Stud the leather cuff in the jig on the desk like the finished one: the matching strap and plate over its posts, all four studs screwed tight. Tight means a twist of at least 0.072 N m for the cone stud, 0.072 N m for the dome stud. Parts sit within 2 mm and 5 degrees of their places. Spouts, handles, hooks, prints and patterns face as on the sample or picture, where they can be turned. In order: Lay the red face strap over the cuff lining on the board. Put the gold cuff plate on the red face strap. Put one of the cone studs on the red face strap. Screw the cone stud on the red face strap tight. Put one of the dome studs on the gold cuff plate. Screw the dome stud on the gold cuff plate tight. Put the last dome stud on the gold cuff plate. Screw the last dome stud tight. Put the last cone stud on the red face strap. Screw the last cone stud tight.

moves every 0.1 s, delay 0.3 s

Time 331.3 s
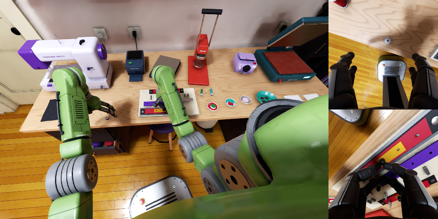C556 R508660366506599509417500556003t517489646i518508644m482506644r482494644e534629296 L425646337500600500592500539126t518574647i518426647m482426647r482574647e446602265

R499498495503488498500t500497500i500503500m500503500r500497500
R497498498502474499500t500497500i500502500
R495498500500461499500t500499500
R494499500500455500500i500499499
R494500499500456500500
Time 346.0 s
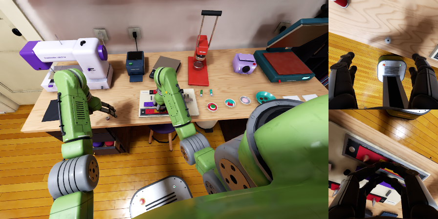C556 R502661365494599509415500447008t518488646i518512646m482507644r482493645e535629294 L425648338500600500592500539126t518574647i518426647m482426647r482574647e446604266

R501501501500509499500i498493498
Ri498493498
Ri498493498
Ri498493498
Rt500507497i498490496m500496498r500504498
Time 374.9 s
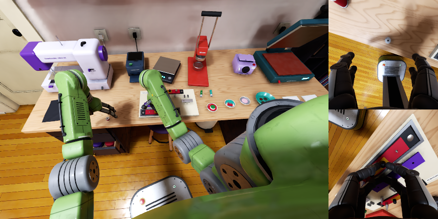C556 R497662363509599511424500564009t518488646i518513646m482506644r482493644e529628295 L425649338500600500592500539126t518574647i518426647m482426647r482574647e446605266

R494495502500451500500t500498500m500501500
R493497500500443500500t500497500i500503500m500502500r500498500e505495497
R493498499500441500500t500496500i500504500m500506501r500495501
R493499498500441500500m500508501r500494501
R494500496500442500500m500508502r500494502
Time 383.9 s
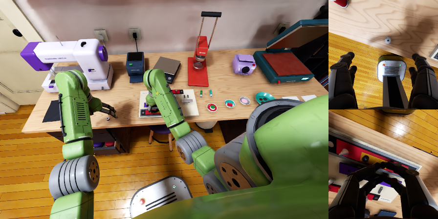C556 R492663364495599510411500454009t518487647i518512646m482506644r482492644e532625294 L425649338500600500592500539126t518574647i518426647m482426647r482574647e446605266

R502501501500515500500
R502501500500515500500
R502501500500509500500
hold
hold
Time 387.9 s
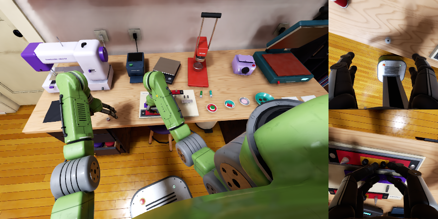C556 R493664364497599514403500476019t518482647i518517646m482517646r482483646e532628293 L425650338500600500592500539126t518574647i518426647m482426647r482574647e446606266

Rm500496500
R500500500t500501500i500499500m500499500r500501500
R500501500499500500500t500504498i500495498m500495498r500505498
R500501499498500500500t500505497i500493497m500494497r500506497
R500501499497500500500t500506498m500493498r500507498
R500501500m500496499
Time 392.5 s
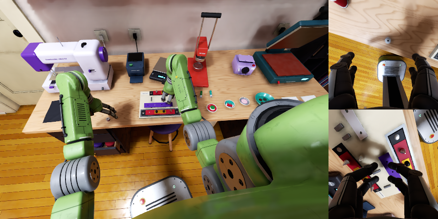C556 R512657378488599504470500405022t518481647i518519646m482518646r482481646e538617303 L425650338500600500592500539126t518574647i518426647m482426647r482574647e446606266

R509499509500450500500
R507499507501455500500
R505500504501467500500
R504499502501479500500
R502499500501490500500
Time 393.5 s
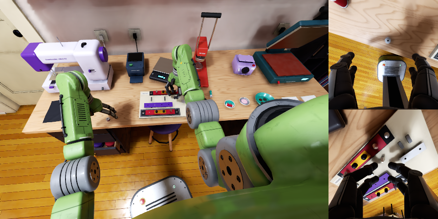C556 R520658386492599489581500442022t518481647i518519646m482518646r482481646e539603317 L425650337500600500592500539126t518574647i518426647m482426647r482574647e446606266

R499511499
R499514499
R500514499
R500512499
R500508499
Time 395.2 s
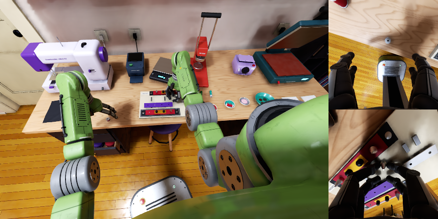C556 R519666386492599489581500442012t518487647i518515647m482514646r482486646e539607316 L425650337500600500592500539126t518574647i518426647m482426647r482574647e446606265

hold
hold
R500493499
R499486498500498500500
R495478495500489500500
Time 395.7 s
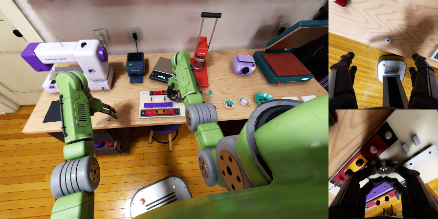C556 R519666386492599489581500442009t518488646i518514646m482507644r482493644e539607316 L425650337500600500592500539126t518574647i518426647m482426647r482574647e446606265

R489474489500478500500
R478482478500467500500
R467493468500459500500
R463498464500455500500
R463499464500454500500
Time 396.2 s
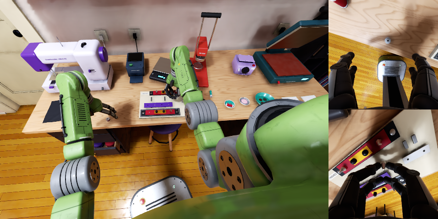C556 R517657384494599488590501456009t518488646i518514646m482507644r482493644e537602315 L425650337500600500592500539126t518574647i518426647m482426647r482574647e446606265

R463499464500455500500e485501480
R464500465499457500500e486505481
R469502469499464500500e488505485
R475505475500474500500
R486509486500486500500
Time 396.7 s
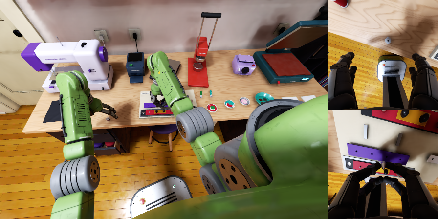C556 R499655365505599488593500537009t518488646i518514646m482507644r482493644e530599303 L425650337500600500592500539126t518574647i518426647m482426647r482574647e446606266

R496510495
R500506499
hold
R500500499
hold
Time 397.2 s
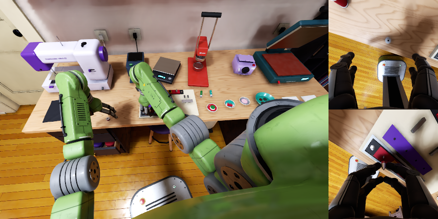C556 R488659355510599491570499571009t518488646i518514646m482507644r482493644e526602298 L425650338500600500592500539126t518574647i518426647m482426647r482574647e446606266

R500500499
R498502502
R496505505
R497506504
R499506501
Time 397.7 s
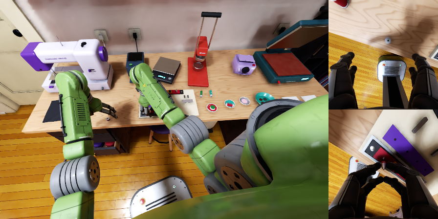C556 R488660355510599491571500571009t518488646i518514646m482507644r482493644e526602297 L425650338500600500592500539126t518574647i518426647m482426647r482574647e446606266

R501505499
R501504498
R501502499
hold
hold
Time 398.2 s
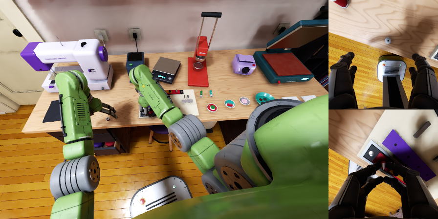C556 R487663356510599490571500571009t518488646i518514646m482507644r482493644e525603299 L425650337500600500592500539126t518574647i518426647m482426647r482574647e446606266

R499501499500510500500
R498501498500523500500
R496500497500538500500
R494500498500550501500
R494500499500555501500
R494500500499555500500
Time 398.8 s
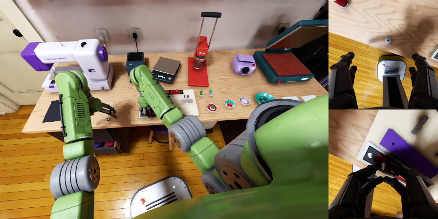C556 R486663356508599489581500558009t518488646i518513646m482507644r482493644e525605300 L425650338500600500592500539126t518574647i518426647m482426647r482574647e446606266

R494500502499555500500
R494500503500556500500
R495500504500556500500
R497500505500555500500
R498500506500555500500
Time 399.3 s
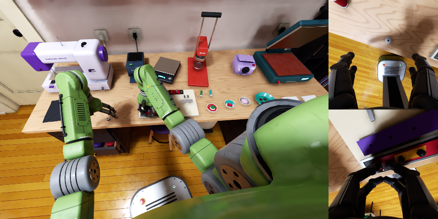C556 R482663356495599487593500464009t518488646i518514646m482507644r482493644e527613300 L425650338500600500592500539126t518574647i518426647m482426647r482574647e446606266

R499500506500555501500
R501500506500555501500
R502500506500555500500
R503500505499555500500
R505500505500555500500
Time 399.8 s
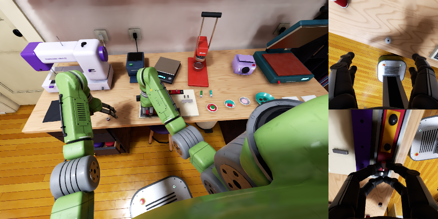C556 R480663359486599498516500401009t518488646i518514646m482507644r482493644e528622298 L425650338500600500592500539126t518574647i518426647m482426647r482574647e446606266

R506500504500555500500
R506500503500555500500
R507500501500555500500
R507500500500555501500
R507500498500555501500
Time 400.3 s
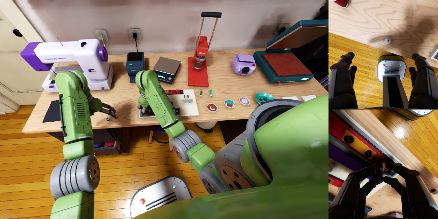C556 R482663363492599512417500444009t518488646i518514646m482507644r482493644e527628296 L425650338500600500592500539126t518574647i518426647m482426647r482574647e446606266

R507500497500554500500
R506500497500547500500
R504500497500536500500
R502500497500520500500
R501500499500507500500
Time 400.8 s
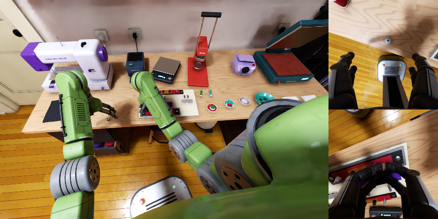C556 R485663363504599514406500533009t518488646i518514646m482507644r482493644e525629297 L425650338500600500592500539126t518574647i518426647m482426647r482574647e446606266

hold
R500500499
R500500499500498500500t500505498i499493498m500498500r500502500
R499498500500494500500t500502499i500498499m500499500r500501500
R498496501500486500500t500499500i500501500m500501500r500499500
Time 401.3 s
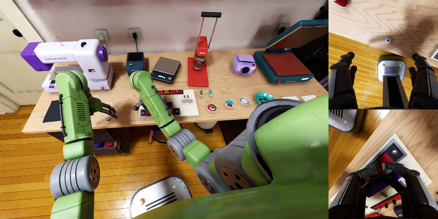C556 R487663363509599511423500563009t518488646i518513646m482507644r482493644e524629298 L425650338500600500592500539126t518574647i518426647m482426647r482574647e446606266

R496495502500467500500t500499500
R494495502500450500500t500498500i500502500m500502500r500498500
R493497501500443500500t500498500i500503500m500503500r500497500
R493498500500442500500t500496500i500503500m500505501r500495501
R494499498500442500500m500506502r500494502
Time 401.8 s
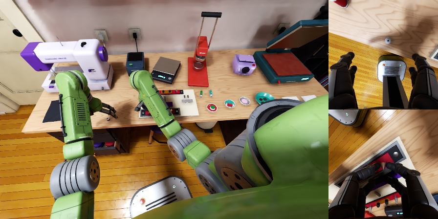C556 R485662363506599513409500541012t518487647i518514646m482508644r482492644e525628297 L425650338500600500592500539126t518574647i518426647m482426647r482574647e446606266

R494499496501441501500m500506502r500494502
R495500494501441501500i500500501m500505502
R496500493500442500500r500497501
R497499492500441500500
R498499492501442500500m500501500
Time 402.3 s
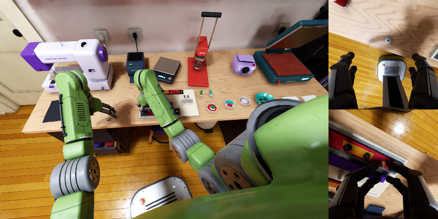C556 R481662363491599511422500438019t518483647i518517646m482514646r482486646e527627296 L425650338500600500592500539126t518574647i518426647m482426647r482574647e446606266

R500499492501442500500r500499500
R502499491500441500500
R504499492500441500500
R506499493500442500500
R507499495500442500500
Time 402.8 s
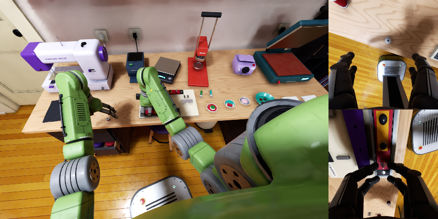C556 R479662358487599496530500405019t518483647i518517647m482517647r482483646e528620298 L425650338500600500592500539126t518574647i518426647m482426647r482574647e446606266

R507500496501441500500
R507500498501441500500
R508501499500443500500
R506503499500454500500
R504504500500466500500
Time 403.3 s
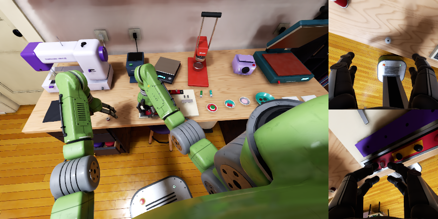C556 R483662355496599487596500473019t518483647i518517647m482517647r482483646e526612300 L425650337500600500592500539126t518574647i518426647m482426647r482574647e446606266

R503502500500482500500
hold
R501500499500499500500
hold
hold
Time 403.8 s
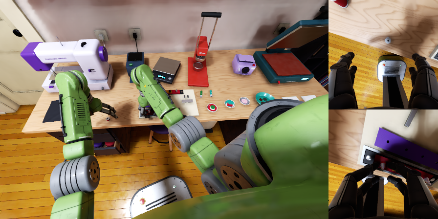C556 R486663356506599487589500546019t518483647i518517647m482517647r482483646e525606300 L425650338500600500592500539126t518574647i518426647m482426647r482574647e446606266

R500499499500502500500t500503500i500497500m500497500r500502500
R500499499500503500500t500505500i500494500m500495500r500504500
R500499499501505500500t500505500r500504500
R499500499501510500500m500496500r500504500
R497500498500525501500t500503498i500495497m500496498r500503498
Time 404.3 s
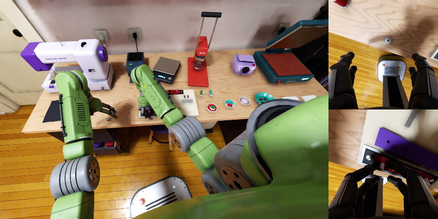C556 R486663356507599487589500546018t518483647i518517647m482517646r482483646e525607300 L425650338500600500592500539126t518574647i518426647m482426647r482574647e446606266

R495500498500540501500t500506497i500490496m500492497r500507497
R494500499500550500500t500508496i500488494m500491495r500509496e502508501
R493499501500556500500i500488495m500493497e503508499
R493499502500558500500t500508497
R494499503500559500500i500489496
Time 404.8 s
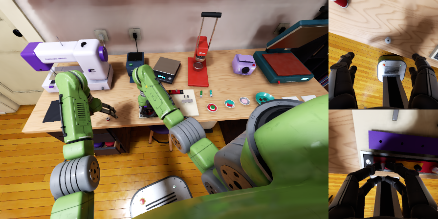C556 R484664355500599487600500501010t518487646i518513646m482508644r482491644e526610299 L425650338500600500592500539126t518574647i518426647m482426647r482574647e446606266

R495498505500559501500
R497499506500559501500
R498499506500559500500
R500499507499559500500
R501499507499559500500
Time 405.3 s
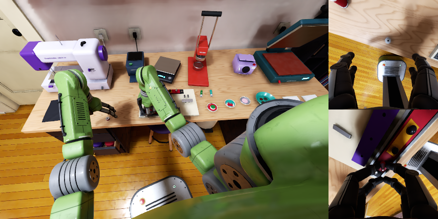C556 R480662357488599493556500417009t518487646i518512646m482506643r482493644e528617298 L425649338500600500592500539126t518574647i518426647m482426647r482574647e446605266

R503499506500559500500
R505499505500559500500
R506499505500559500500
R507499503500559500500
R507500501500559500500
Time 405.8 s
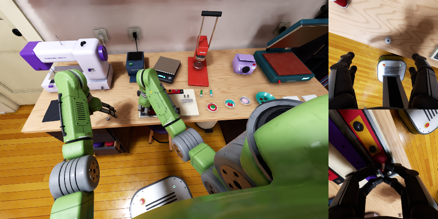C556 R480662362488599507450500413009t518487646i518512646m482506643r482493644e528624296 L425649337500600500592500539126t518574647i518426647m482426647r482574647e446605266

R508499500500559500500
R508499499500558500500
R507499498500552500500
R505499496500543500500
R503499497500525500500
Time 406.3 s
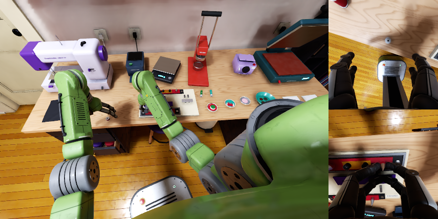C556 R484663364501599514400500506009t518487646i518512646m482506643r482493644e526627296 L425649338500600500592500539126t518574647i518426647m482426647r482574647e446605266

R501499498500509500500
hold
hold
R500497500500494500500t501506498i500491497m500497499r500503499
R499496501500485500500t500502499i500497499m500499500r500501500
